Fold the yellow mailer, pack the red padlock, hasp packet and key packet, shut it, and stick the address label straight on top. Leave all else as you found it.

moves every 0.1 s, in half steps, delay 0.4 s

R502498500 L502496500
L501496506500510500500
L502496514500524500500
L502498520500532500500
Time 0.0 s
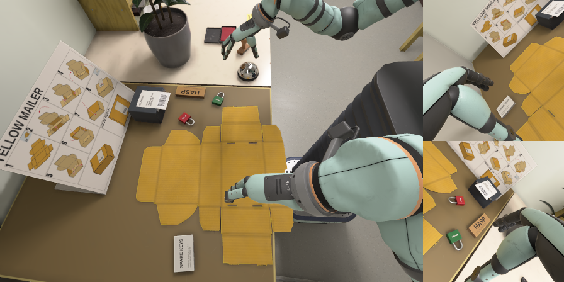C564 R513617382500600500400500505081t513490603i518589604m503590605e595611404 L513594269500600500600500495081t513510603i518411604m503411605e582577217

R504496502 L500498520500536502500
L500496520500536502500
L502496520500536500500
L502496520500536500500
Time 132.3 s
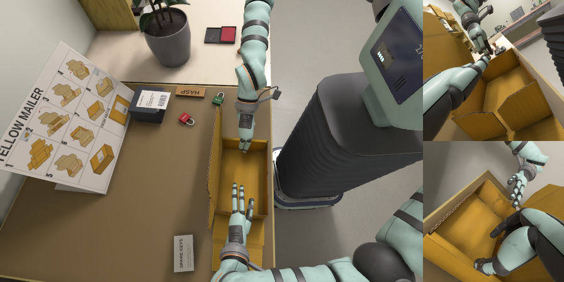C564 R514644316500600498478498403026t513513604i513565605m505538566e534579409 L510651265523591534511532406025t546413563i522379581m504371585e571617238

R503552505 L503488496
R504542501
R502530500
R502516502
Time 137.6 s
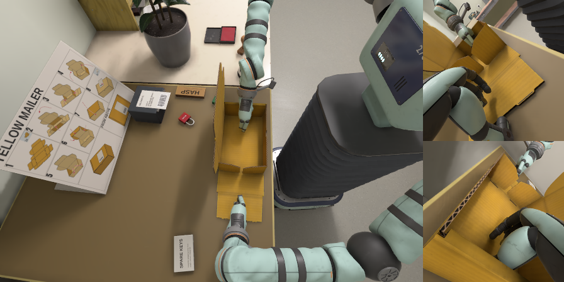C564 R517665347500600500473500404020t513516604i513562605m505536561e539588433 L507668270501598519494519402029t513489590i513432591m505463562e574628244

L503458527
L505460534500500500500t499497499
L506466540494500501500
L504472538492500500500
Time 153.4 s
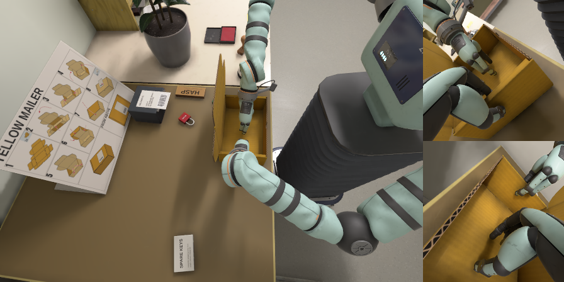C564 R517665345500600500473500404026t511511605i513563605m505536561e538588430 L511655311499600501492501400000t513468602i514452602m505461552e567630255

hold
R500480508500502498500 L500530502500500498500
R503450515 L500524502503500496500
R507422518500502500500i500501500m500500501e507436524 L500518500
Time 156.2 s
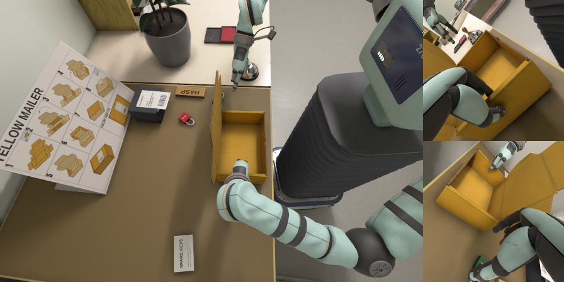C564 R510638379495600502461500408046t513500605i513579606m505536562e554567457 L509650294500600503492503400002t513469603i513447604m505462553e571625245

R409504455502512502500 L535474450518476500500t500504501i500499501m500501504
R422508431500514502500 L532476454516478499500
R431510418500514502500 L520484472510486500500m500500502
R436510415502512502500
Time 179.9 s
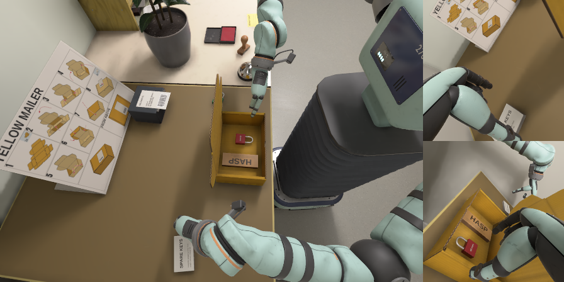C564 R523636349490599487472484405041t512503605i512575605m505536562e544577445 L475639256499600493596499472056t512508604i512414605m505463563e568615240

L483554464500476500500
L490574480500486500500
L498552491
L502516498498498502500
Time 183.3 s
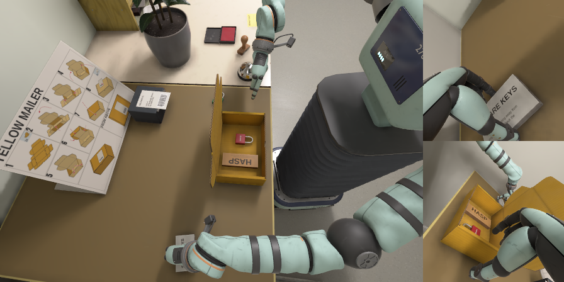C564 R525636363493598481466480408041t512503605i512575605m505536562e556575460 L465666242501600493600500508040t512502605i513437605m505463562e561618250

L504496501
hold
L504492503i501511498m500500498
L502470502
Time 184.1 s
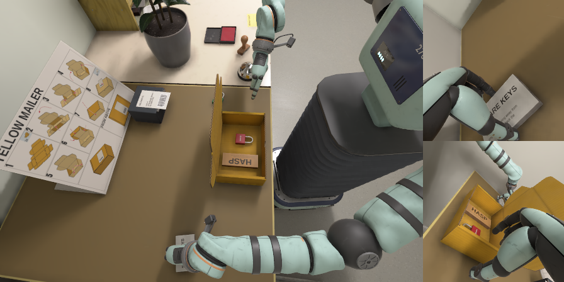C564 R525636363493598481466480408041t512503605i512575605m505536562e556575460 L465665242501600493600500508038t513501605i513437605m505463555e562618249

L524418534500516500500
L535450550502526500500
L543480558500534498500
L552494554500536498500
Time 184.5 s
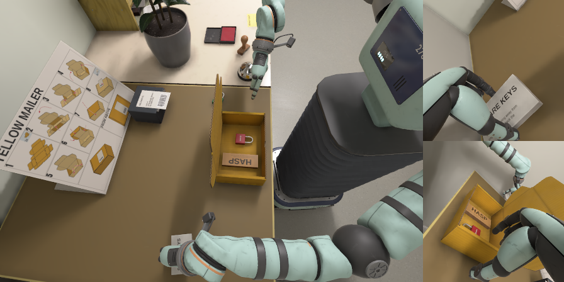C564 R525636363493598481466480408041t512503605i512575605m505536562e556575460 L465649243501600493600500508039t513501605i513437605m505462553e561614246

L558498545502536498500
L565498532502538498500
L571498521500538498500
L577498512500536500500
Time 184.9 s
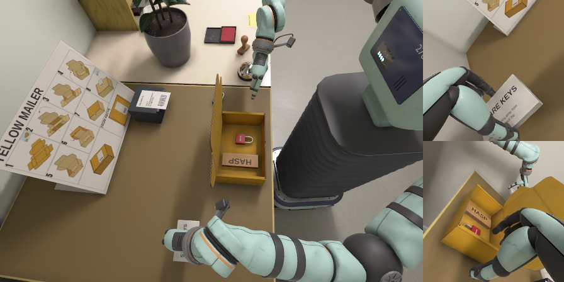C564 R525636363493598481466480408041t512503605i512575605m505536562e556575460 L472638252499600492599500490039t513501605i512437605m505462552e565614242

L580498506502536498500
L576498508502538498500e550510474
L571500513500538498500e542510482
L561502523500536498500
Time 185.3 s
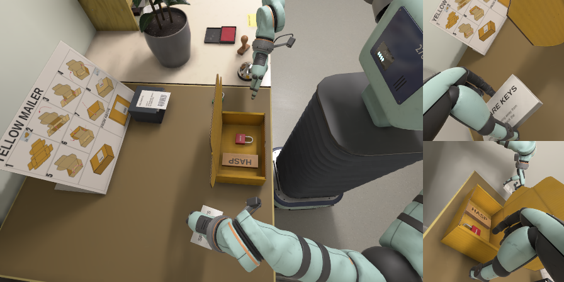C564 R525636363493598481466480408041t512503605i512575605m505536562e556575460 L485638259497600493593500463039t513501605i512437605m505462552e574618236

L550500533500536498500
L540500545502538498500
L531502556502538498500
L523502568500536498500
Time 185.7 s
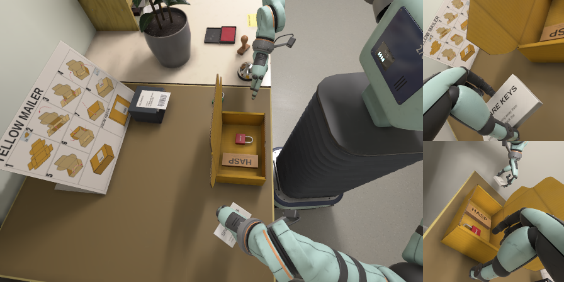C564 R526636363493598481466480408041t512503605i512575605m505536562e556575460 L501638261495600494579500439039t513501605i512437605m505462552e586620229

L513500574500536498500t499489500
L508500577500536500500e459512530
L508500579502536500500e458514536
L508500579502536500500e456510536
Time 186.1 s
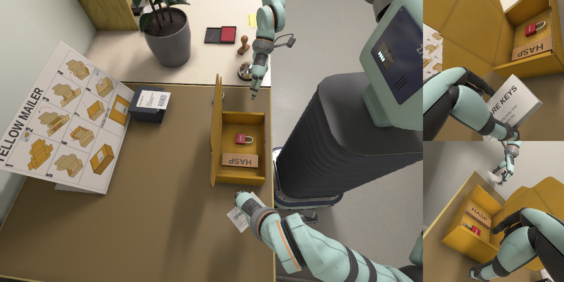C564 R526636363493598481466480408041t512503605i512575605m505536562e556575460 L510638270494600495559500420039t513501605i512437605m505462552e588620229

L508500579500536500500e455506538
L508502579500536500500e455506542
L508500579500536500500e456504546
L508500577500536498500
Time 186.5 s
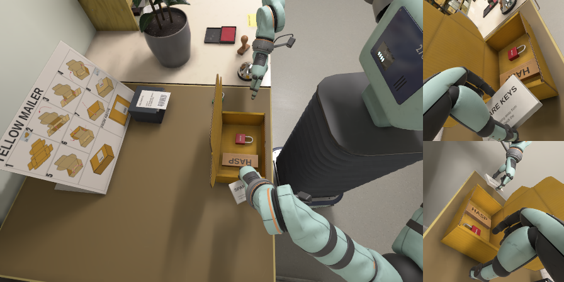C564 R525636363493598481466480408041t512503605i512575605m505536562e556575460 L512639287493600497536500407039t512501604i512437605m505462552e580622234

L508500571502534500500
L507498544502520500500
L505496515
hold
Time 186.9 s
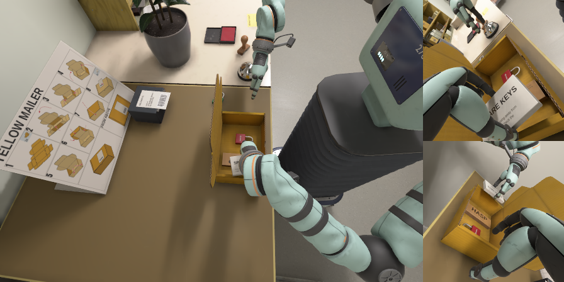C564 R525636363493598481466480408041t512503605i512575605m505536562e556575460 L513640305493600499508499400039t511501604i512437605m505462552e571623243

hold
hold
hold
L500498500
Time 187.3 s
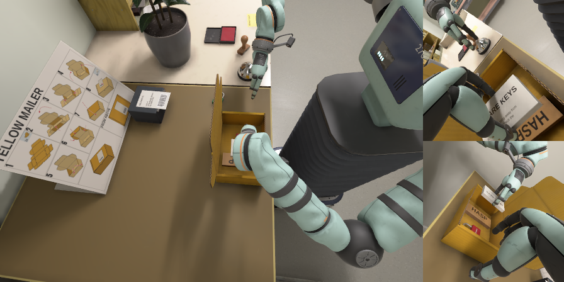C564 R525636363493598481466480408041t512503605i512575605m505536562e556575460 L514640315493600500492500400039t511501604i512437605m505462552e565623249

L500500498t501489501
hold
hold
hold
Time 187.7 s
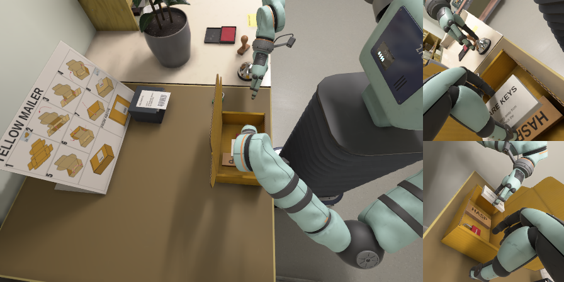C564 R526636363493598481466480408041t512503605i512575605m505536562e556575460 L514640315493600500493500400039t511501604i512437605m505462552e565623249

L492512500
L481532502
L483550503
L492558500
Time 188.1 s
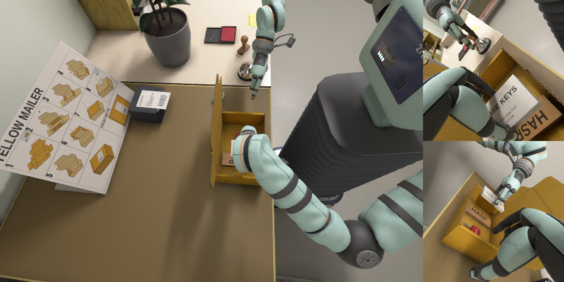C564 R525636363493598481466480408041t512503605i512575605m505536562e556575460 L514641314493600500493500400039t512501604i512437605m505462552e565623249

L498558500e516536522
L502552500
L504538501
L502522498
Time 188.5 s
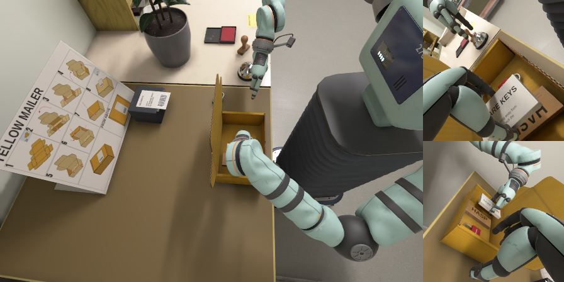C564 R525636363493598481466480408041t512503605i512575605m505536562e556575460 L511649315494600501493500400039t512501604i512437605m505462552e566626252

L502508500
L502500500
hold
hold
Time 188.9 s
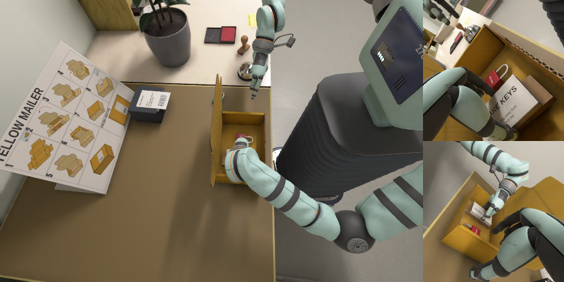C564 R526636363493598481466480408041t512503605i512575605m505536562e556575460 L510660315493600501493500400039t512501604i512437605m505462552e569633255

Lt501495501i501505500
Lt501500500i500501500
Lt500501500i500499500
Lt500501500i500499500
Lt500502500i500498500
Lt500502500i500497500
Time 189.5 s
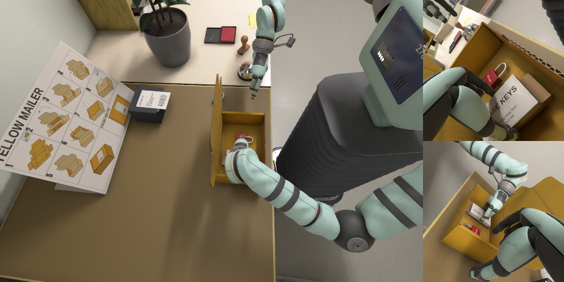C564 R525636363493598481466480408041t512503605i512575605m505536562e556575460 L510661315493600500493500400039t512502604i513437605m505462552e570633256

Lt500504500i500490500m500501504
Lt500502500i500488500m500502506
Lt500499500m500502506
Lt500497500m500500505
Lt500496500i500498500m500499504
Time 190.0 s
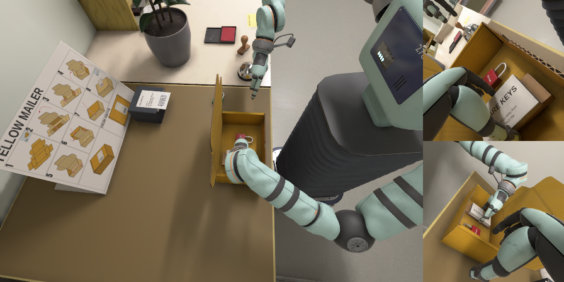C564 R525636363493598481466480408041t512503605i512575605m505536562e556575460 L510661315493600500493500400044t512504604i513434605m505462552e570633256

Lt500496500
L502476500t500496500
L502436500m500500501
L508410500
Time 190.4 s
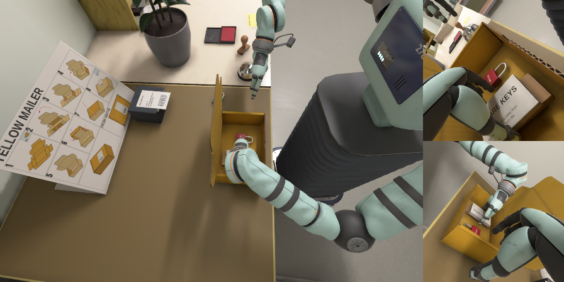C564 R525636363493598481466480408041t512503605i512575605m505536562e556575460 L510661315493600500493500400049t512505604i512423605m505464559e570633256

L523408497
L532424482502498498500e501470467
L538448457507492497500
L530470433511488496500
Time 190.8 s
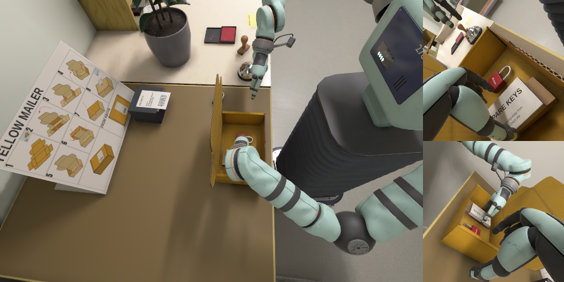C564 R525636363493598481466480408041t512503605i512575605m505536562e556575460 L510655315493600500493500400045t512500604i512422605m505463562e568630254

L513486417513486495500
L503492409515484495500
L500494410515484495500e548504463
L500494410515484495500e545502470
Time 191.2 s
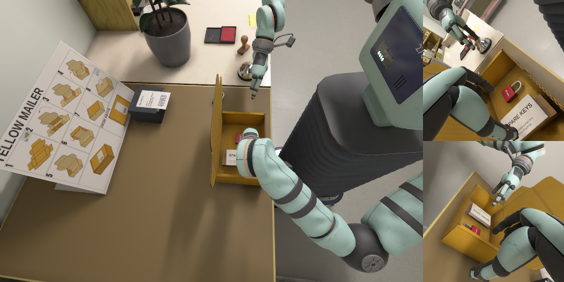C564 R525636363493598481466480408041t512503605i512575605m505536562e556575460 L516639311493600502496502400045t512500604i512422605m505463562e568623246

L500494410515484497500e543496472
L502494431511488498500e531494480
L503496468
hold
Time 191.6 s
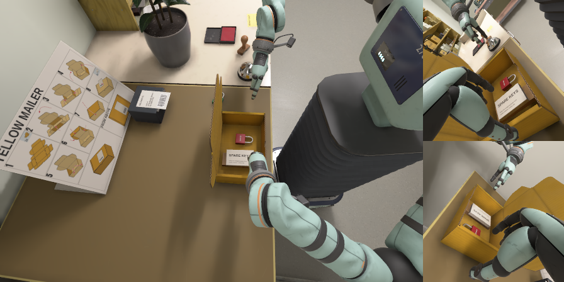C564 R526636363493598481466480408041t512503605i512575605m505536562e556575460 L518637292496599513508513401045t512500604i512422605m505463562e580623235

L501498504498498500500
hold
L502496502500500500500
B498501504
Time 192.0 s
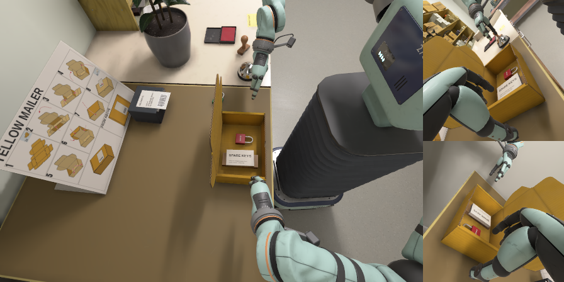C564 R526636363493598481466480408041t512503605i512575605m505536562e556575460 L518636278496598521516521404045t512500604i512422605m505463562e587622231

B492504516
B485507527
B485508528
B491505517
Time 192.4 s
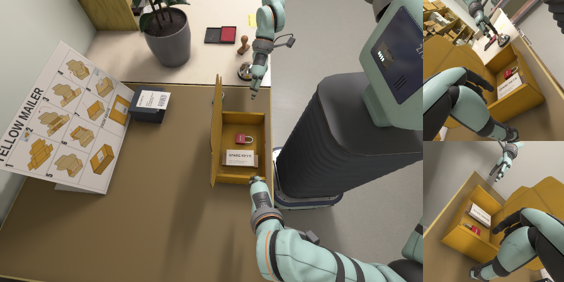C564 R525636363493598481466480408041t512503605i512575605m505536562e556575460 L517636278496598520517521404045t512500604i512422605m505463562e587622231

hold
hold
hold
hold
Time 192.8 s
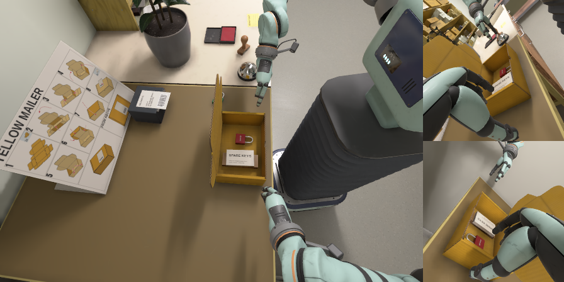C564 R530636355494598481472480406041t512503605i512575605m505536562e554575453 L527636269495598520523521405045t512500604i512422605m505463562e600622226

hold
hold
hold
L502498501
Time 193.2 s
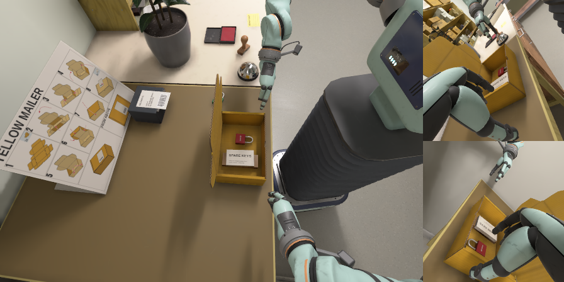C564 R530636354495598481473480406041t512503605i512575605m505536562e554575452 L528636268495598520524521405045t512500604i512422605m505463562e601622226

hold
hold
Re503524505
Re507554510
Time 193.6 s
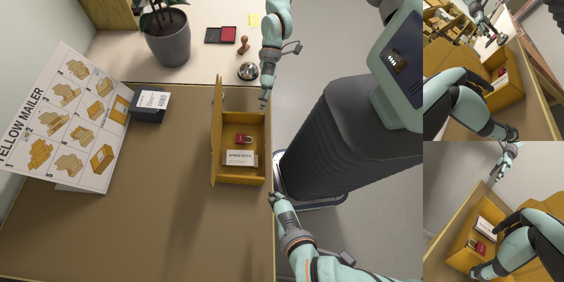C564 R531636353494598481473480406041t512503605i512575605m505536562e554575452 L529636268495598520524521405045t512500604i512422605m505463562e601622226

Re511572512
Re512578508
Re514582502
Re517586499
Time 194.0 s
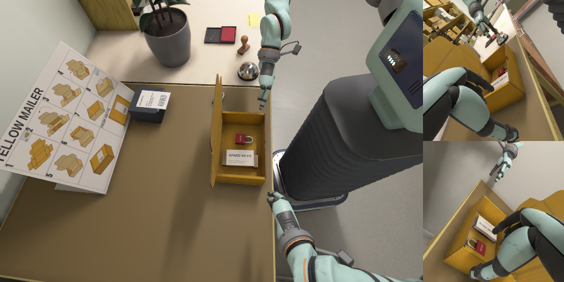C564 R530636353495598481473480406041t512503605i512575605m505536562e554577453 L529636268495598520524521405045t512500604i512422605m505463562e601622226

R502498501e519588491
Re520590483
Re518574482
hold
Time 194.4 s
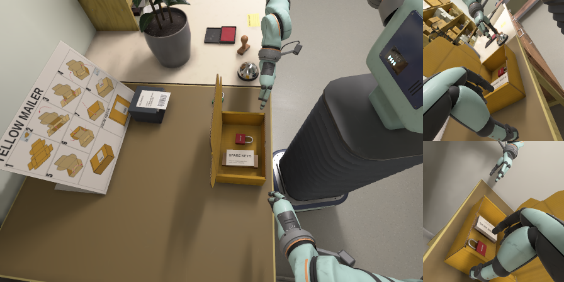C564 R531636353495598481473480406041t512503605i512575605m505536562e557594455 L529636268495598520524521405045t512500604i512422605m505463562e601622226

hold
hold
R476494524493506504500t500502500i500496500 L485504537500512500500t500495500i500504500
R453492549483514508500t500508500i500491500 L466510574500526500500t500490500i500509500
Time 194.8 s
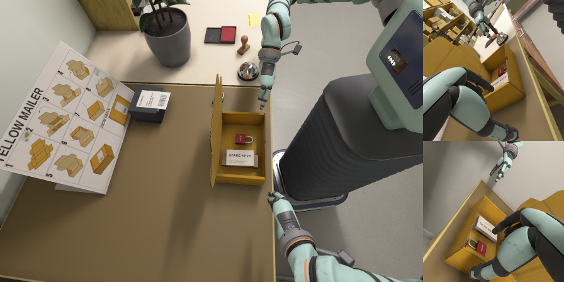C564 R531636353495598481473480406041t512503605i512575605m505536562e561612452 L529636268495598520524521405045t512500604i512422605m505463562e601622226

R444494559479516509500t500510500i500489500e546516534 L460512588500530500500t500488500i500511500
R442494558481516509500t500509500i500496500 L460516588498530499500t500489500i500511500
R442494556481518509500t500498500i500499500 L468528576499526502500t500491500i500511500
R443492552481518509500t501502499i501494499 L477540560499520502500t500493500i500505500
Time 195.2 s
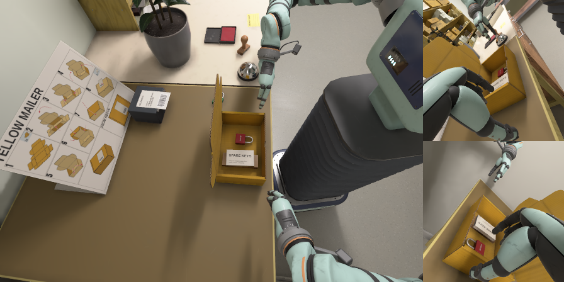C564 R530636354494598480472479406041t512503605i512575605m505536562e563612453 L528636269495598520523521405044t512500604i512422605m505463562e598623227

R444492551481516509500t500500499i500497500 L489550532t500499500i500504500
R442494544483514508500t500504500 L499556510t501498500
R436494521490510505500t500502500i500498500 L502552501t501498499i501506499e508530523
R434496500t500507500i501493499m500500499 L502542499500500500500t500499500i500501500
